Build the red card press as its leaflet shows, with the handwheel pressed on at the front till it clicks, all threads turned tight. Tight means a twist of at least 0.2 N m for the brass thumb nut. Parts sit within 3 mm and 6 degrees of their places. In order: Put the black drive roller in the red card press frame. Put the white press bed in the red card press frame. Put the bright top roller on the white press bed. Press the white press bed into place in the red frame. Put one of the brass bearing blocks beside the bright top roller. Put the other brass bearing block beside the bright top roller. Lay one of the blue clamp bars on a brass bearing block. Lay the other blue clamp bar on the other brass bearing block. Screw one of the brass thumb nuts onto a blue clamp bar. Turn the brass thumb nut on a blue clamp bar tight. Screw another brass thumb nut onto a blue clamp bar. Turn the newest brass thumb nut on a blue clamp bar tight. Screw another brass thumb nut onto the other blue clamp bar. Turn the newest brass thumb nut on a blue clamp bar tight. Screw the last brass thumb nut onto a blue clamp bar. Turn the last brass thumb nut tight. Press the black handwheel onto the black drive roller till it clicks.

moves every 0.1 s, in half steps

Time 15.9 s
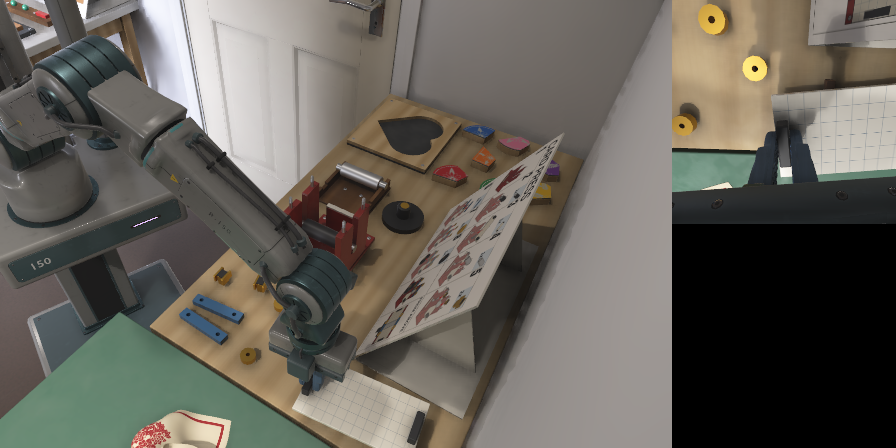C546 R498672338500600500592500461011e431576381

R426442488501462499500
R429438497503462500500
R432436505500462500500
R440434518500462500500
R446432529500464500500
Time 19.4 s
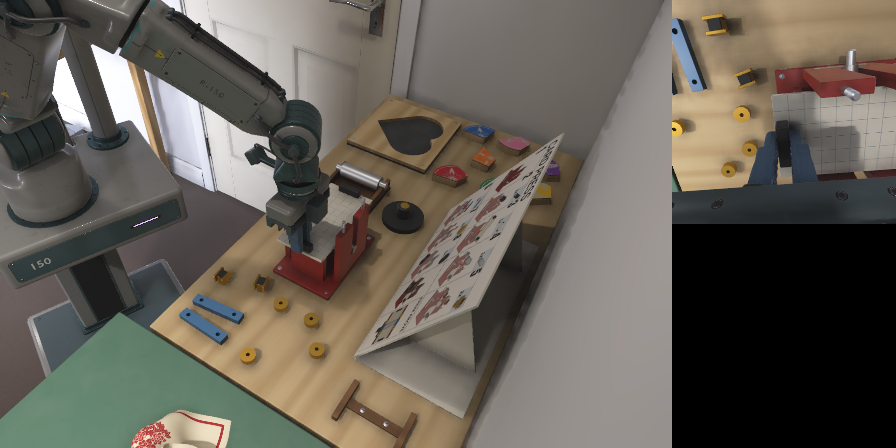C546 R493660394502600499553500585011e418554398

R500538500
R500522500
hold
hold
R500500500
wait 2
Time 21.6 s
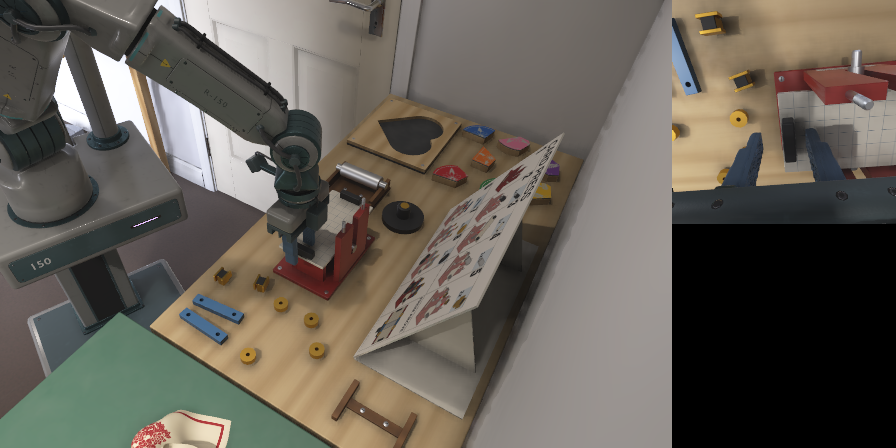C546 R494661394502600499553499585042e418555398

R529448554
R548468586499500501508
R556484599
R554496600
R552504603501500501500
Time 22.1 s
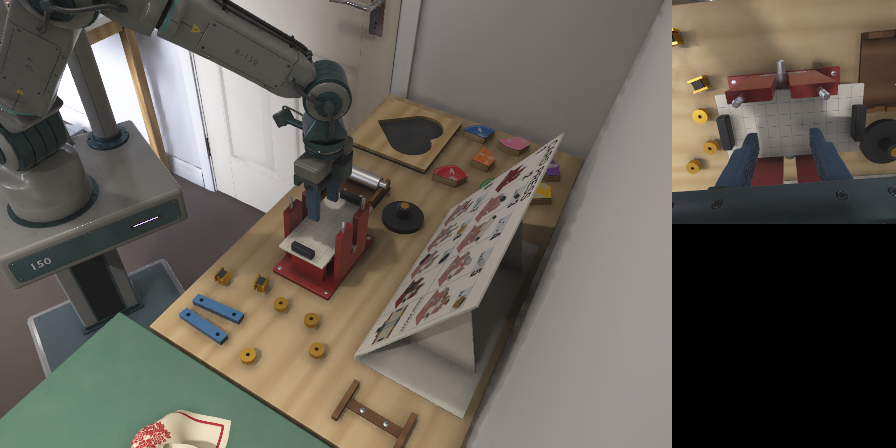C546 R504653414502600499553500585050e425556407

R550510604
R549514606
R544516605500498500500e551536539
R542520605
R537526606
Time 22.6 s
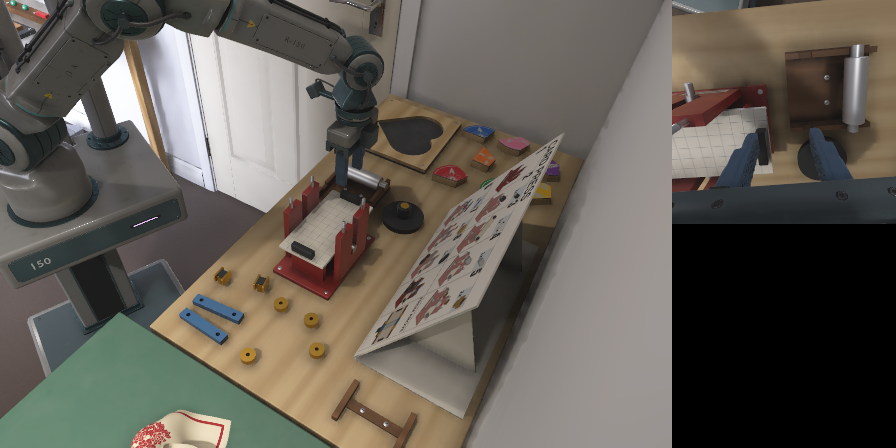C546 R516656442500600500552500585050e438565417

R533532608
R526534598
R517532582
R510524556
hold
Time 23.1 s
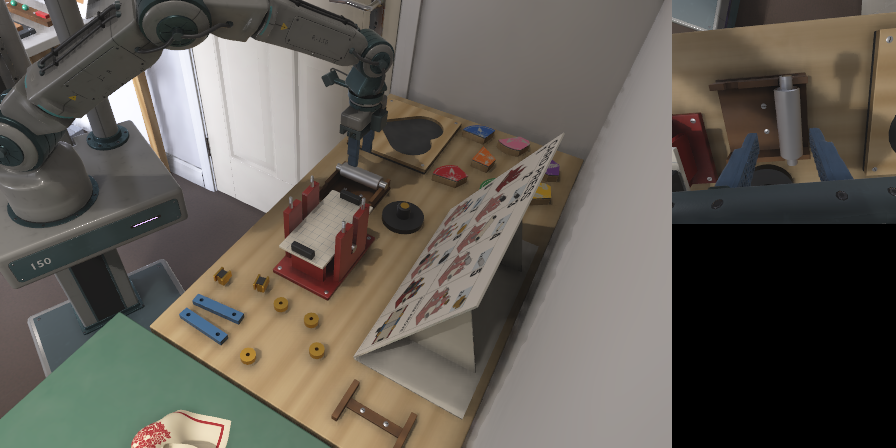C546 R521664465500600500552500585050e447574430

R502502504
hold
hold
R497518500
R497536500
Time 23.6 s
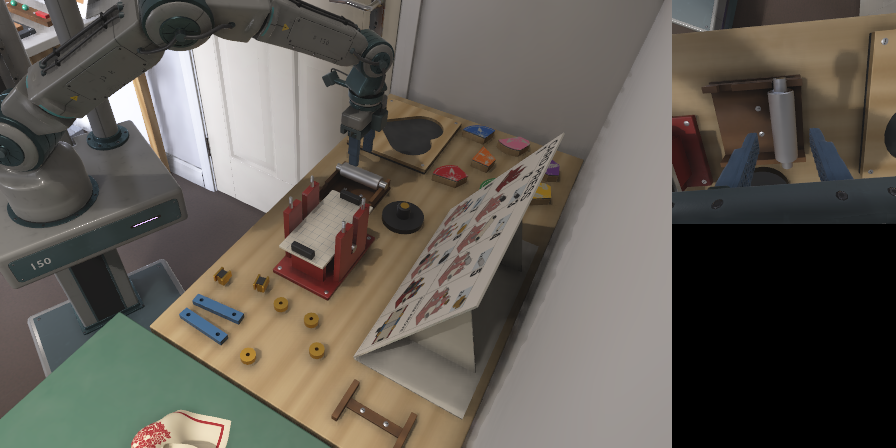C546 R522666465500600500552500585050e448574430

R497552500
R500556500
R499548499
R499538499
R500522500
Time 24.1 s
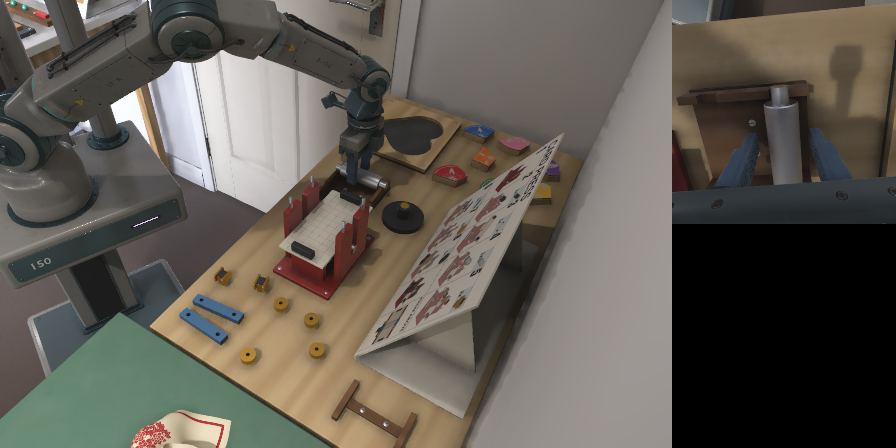C546 R521678465500600500552500585050e451579431

R500514500
R500506500
hold
hold
R500500500500500500460
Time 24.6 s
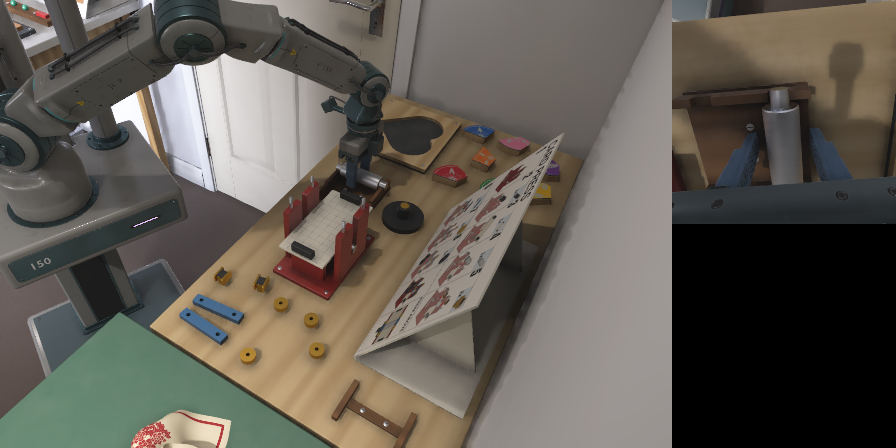C546 R521680465500600500552500585050e452580431

R500500500500500500460
R500500500500500500460
R500500500500500500490
R500500500500500500490
R500500500500500500490
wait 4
R494476495
R490452485
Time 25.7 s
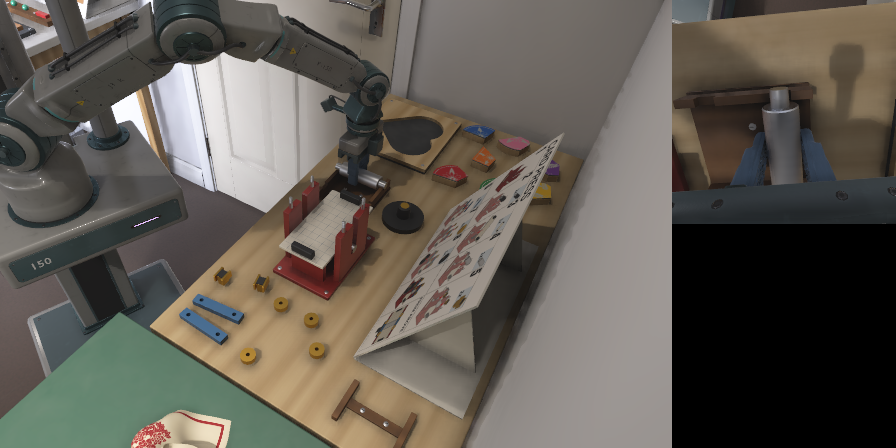C546 R521678464500600500552500585032e451580431

R476430458
R465424432e453438451
R467420415
R474418413
R482420414
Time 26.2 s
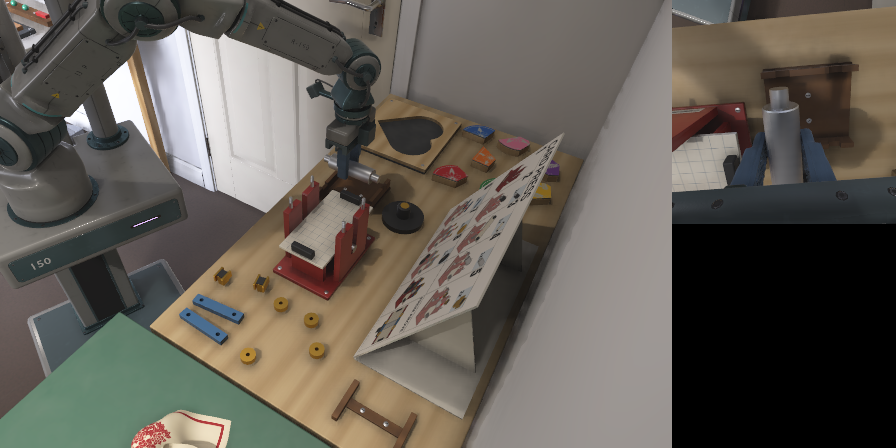C546 R514659446500600500552500585032e440566420

R483424410
R481432403
R474444399
R464462398
R457482402500500500500
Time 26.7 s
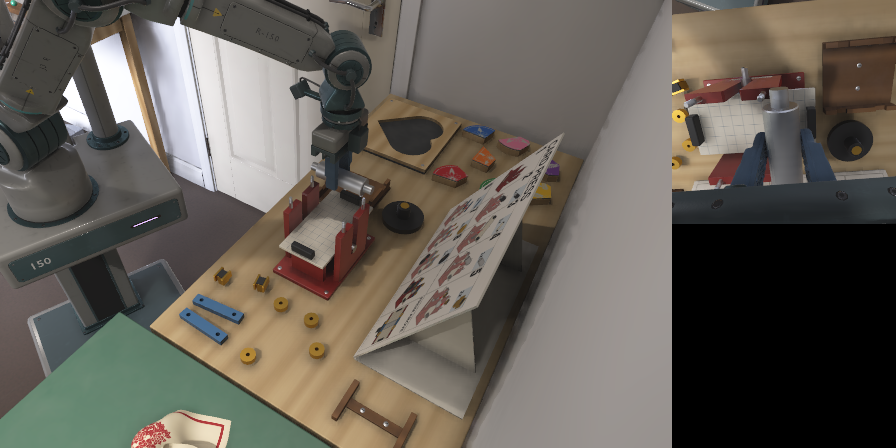C546 R508647421500600500552500585032e428557410

R461502425
R472516451
R487514479
hold
hold
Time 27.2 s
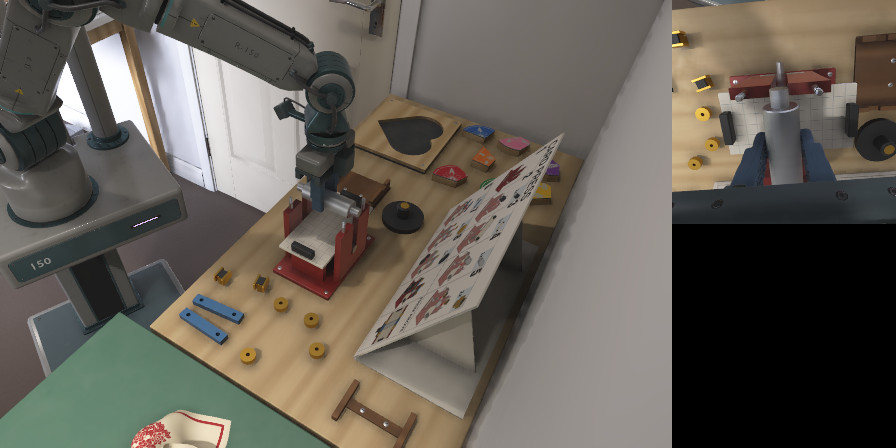C546 R503649412500600500552500585032e423554406

hold
R497500500
R496506502
R496510502
R496512502
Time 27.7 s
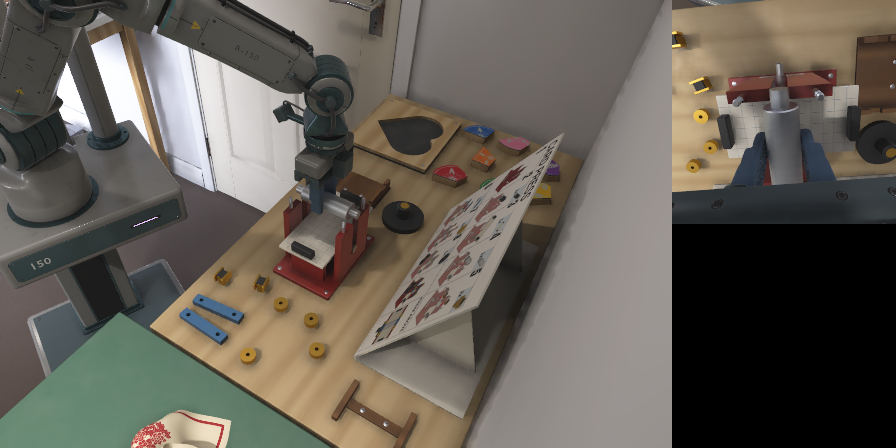C546 R503651412500600500552500585032e423555406

R497524500
R499538501
R500546500
R500542500
R499530501
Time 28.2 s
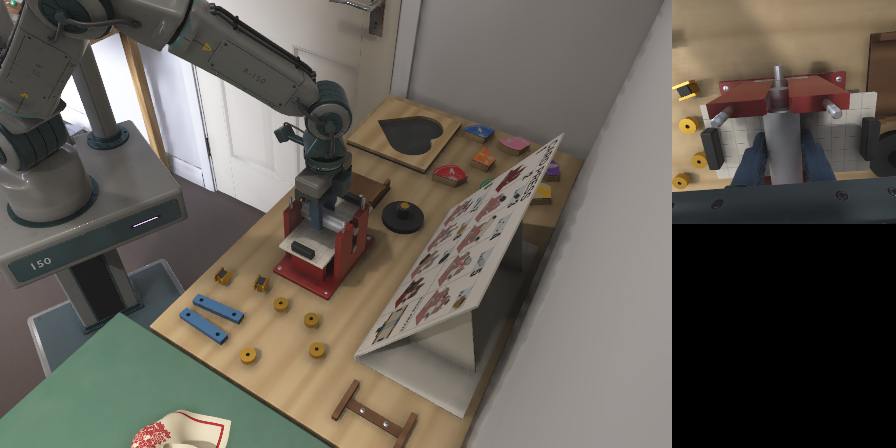C546 R503662412500600500552500585032e427558405

R499516501e507510490
Re503506491
hold
hold
R500502500500500500512
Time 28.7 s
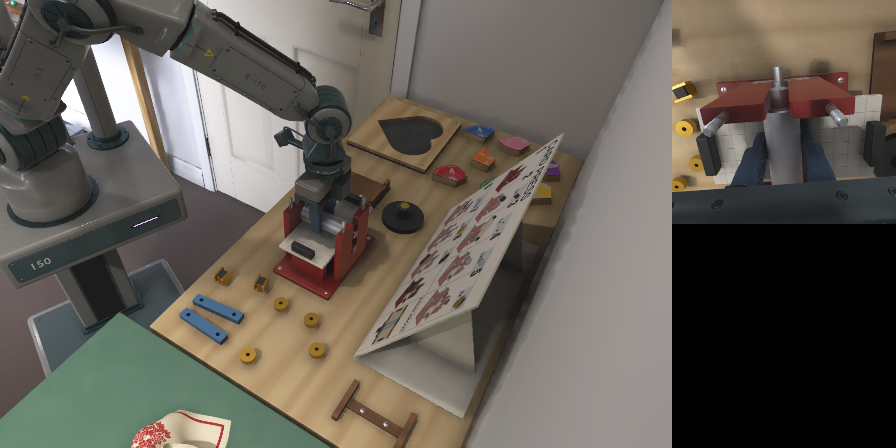C546 R502663412500600500552500585032e428559403

hold
R499502499
hold
R499488499
R500468500
